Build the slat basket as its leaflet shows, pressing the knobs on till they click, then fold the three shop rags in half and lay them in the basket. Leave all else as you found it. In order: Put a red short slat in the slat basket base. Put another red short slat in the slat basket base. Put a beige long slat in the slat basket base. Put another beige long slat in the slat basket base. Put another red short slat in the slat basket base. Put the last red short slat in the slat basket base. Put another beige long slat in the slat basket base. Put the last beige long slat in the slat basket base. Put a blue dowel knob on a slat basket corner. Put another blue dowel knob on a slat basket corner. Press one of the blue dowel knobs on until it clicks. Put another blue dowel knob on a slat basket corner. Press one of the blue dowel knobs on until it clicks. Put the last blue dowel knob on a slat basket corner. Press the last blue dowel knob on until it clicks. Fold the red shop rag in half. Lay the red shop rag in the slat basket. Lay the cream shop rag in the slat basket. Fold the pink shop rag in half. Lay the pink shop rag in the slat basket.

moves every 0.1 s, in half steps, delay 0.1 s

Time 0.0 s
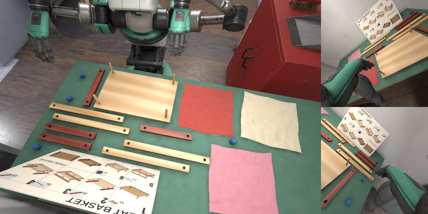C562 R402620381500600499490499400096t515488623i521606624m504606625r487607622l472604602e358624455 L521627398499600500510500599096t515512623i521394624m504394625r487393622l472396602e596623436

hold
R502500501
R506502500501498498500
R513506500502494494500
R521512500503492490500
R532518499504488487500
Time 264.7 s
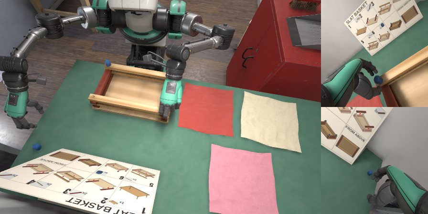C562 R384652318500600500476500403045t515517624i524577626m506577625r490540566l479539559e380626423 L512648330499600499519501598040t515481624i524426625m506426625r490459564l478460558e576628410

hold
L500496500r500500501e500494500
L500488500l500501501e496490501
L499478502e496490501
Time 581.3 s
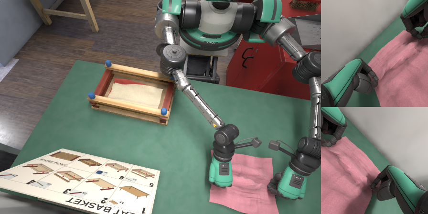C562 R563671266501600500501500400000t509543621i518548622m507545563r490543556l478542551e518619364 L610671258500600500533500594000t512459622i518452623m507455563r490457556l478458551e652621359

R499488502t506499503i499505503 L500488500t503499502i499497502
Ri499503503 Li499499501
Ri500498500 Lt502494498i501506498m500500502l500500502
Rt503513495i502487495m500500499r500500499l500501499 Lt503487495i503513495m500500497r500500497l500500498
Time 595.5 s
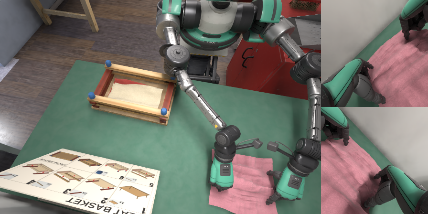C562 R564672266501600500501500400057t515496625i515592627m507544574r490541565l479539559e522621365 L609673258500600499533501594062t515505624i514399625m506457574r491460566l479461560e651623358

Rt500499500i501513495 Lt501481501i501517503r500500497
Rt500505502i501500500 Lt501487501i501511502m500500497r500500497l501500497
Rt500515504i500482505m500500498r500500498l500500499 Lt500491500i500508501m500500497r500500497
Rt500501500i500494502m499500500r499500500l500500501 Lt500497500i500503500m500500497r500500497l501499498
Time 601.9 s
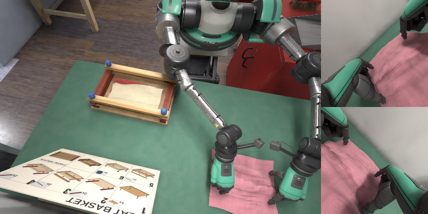C562 R564669265501600500501500400066t515489623i515598626m507544574r490540566l478539560e522620364 L609670257500600499533501594062t515506625i515401626m506457574r490459566l479461559e651622358

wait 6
L499498502
hold
hold
hold
L500500500
hold
hold
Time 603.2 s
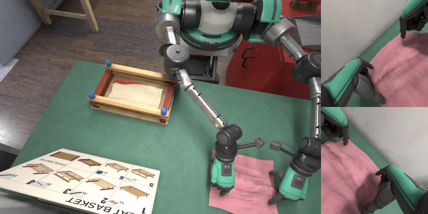C562 R564669265501600501501500400068t515489623i516602625m507544574r490540566l478539560e522620364 L609670257500600499533501594062t515506625i515401626m506457574r490459566l479461560e651622358

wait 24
R500492500 L500492500
R500486500 L500484500
R499480502 L499476502
R501480504t500503501i499500500 L499476504t500498500i500501500
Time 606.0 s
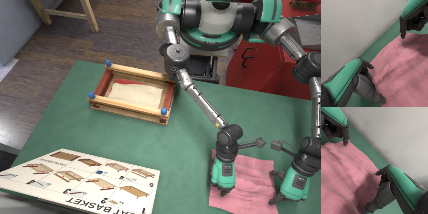C562 R564668265501600500501500400068t515489623i516602625m507544574r490540566l478539560e522619364 L609668257500600499533501594062t515506625i515401626m506457574r490459566l479461560e651621358

R500482513 L503478511t500493501i500506501m500500499
R501486523502500499500t500505501i500498500 L506486523502500499500t500499500i500501500m499500500
R503492537504500499500t500507502i500496501m500500499 L508492534504500499500t500497500i500502500m499500500e535488515
R506498548504500499500t500514502i500489502m500500497r500500497l501500498e448486501 L508496542506500500500t500490501i500510501m500500498r500500498l500499498
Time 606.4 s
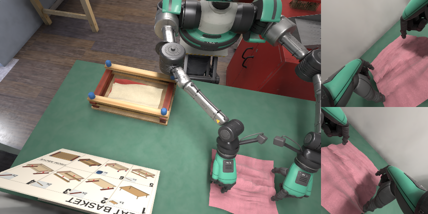C562 R564664269502600501501501400063t515493624i515600625m507544574r490540566l478539560e517617364 L610665260500600500533500594057t515502625i515404626m506457574r490459566l479461560e654619359

R504502554504500499500t500502500i500497500m499500500r499500500l501500500e447486503 L511500547506500500500t500498499i500502499m501500500r500501500l500499500
R504500554507500498500t500506500i500493501m500500499r500500499l500500499e455488505 L511500547504500499500t500496500i500504500m501500500r500500499l500500499
R504502554t500495499i500504499m500500502r500500502l500500501e461492505 L511500547504500499500t500504499i500495499m500500502r500500501l500500501
R505502552506500500500t500501499i500499499m500500501r500500501 L511500547506500500500t500498500i500501500m500500501
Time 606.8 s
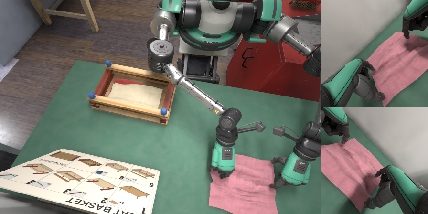C562 R566664280502600505501505400052t515501625i515592627m506544573r490540565l479539559e507615365 L612665270501600503533497594049t515497625i515409626m507457573r490460565l479461559e662618364

R505500552506500500500i500501499 L511500547506500500500t501489500i501511500m500500498r500500499l500500499
R507500552507500498500i500498499 L511500547506500500500t500497500i500503500m500499500r500500501l500500501
R508500550507500498500t500504500i500496500 L509500545506500500500t500499500i500501500m500500501r499500500l500500501
R505502545t500501500i500498500 L508502542t500504499i500496499r500500501
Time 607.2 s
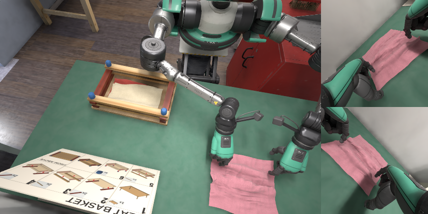C562 R567665290503600508501508400051t515501624i515592625m506544574r490540566l479539560e499614366 L614665280501600507533493594042t515492625i515414626m506456573r490460566l479461559e670617369

R503508532504500499500t500510501i500492501m500500499r500500499l500500499 L505508531504500499500
R501514517t500502500i500499500m501500500r501500500l501500500 L504516516t500501500
R502520507t500509500i500492500m500500499r500500499l500500499 L501522504
R499522502t500497499i500502499m500500501r500500501l500500501 L501524502
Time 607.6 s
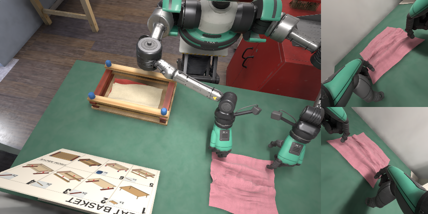C562 R567667296503599510501510401043t515507625i515587626m507544574r490540566l479539559e496614367 L615667285501600509533491594046t516495624i515412625m506457575r490460566l478461560e673618372

R500520500e500500500 L499522502
R500516500e500500500 L500518500
R500512500 L500514500
R501510502l501500499 L501508502
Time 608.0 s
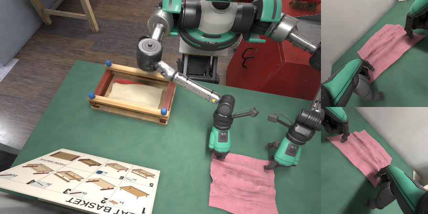C562 R567671296503599511501511401046t515505624i515588625m506544575r490540566l478539560e496615367 L615672285501600510533491594046t515495625i515411625m506457575r490460566l478461560e674620372

R501506511 L501504511
R502506520 L503504518
R504506526 L505504525
R505506531i501496501 L506502529i500503501
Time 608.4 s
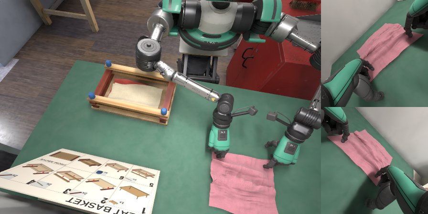C562 R568671298503599510501510400049t515505624i514593624m506544575r490540566l479539559e495615367 L616672287501600509533491594047t515495625i515408625m506457575r490460566l478461560e675620373

R507504533i501493501 L505502531
R507504533i501491502 L505502531i500506501
R507504533i501490502 L505502531
R507506533i501490501 L505502533i501507501e516492517
